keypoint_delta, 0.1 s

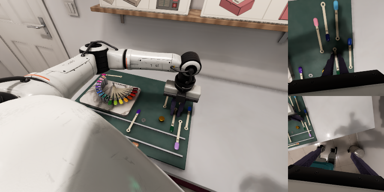R 286 201 1, 0 100 0, 73 0 -69, 128. L 144 479 351, 0 100 0, 95 0 -31, 18. Base. Camera 502, 0 72 69, 100 0 0

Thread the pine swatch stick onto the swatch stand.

L500502500483501506517501495 B500500500
